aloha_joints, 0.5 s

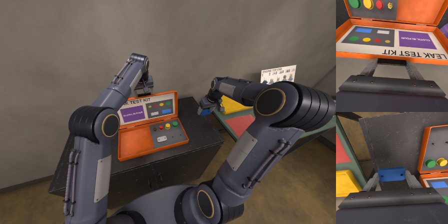R joints 2 15 -19 92 -11 56 -17, 473 -393 152, 20 0 -98, 1 100 0, 73. L joints -37 57 -12 35 -16 81 28, 635 -44 250, 33 0 -94, 0 100 0, 80. Torso joints 534. Base. Camera 52 -24 651, 68 -20 -70, -28 -96 0
[-0.643, 0.992, -0.217, 0.619, -0.286, 1.410, 0.497, 0.73, 0.040, 0.259, -0.330, 1.605, -0.199, 0.980, -0.289, 0.67, 0.534, 0.000, 0.000, 0.000]

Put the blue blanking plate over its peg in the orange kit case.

[-0.645, 0.987, -0.219, 0.633, -0.288, 1.394, 0.501, 0.87, 0.018, 0.249, -0.326, 1.639, -0.215, 0.960, -0.259, 0.63, 0.534, 0.000, 0.000, 0.000]
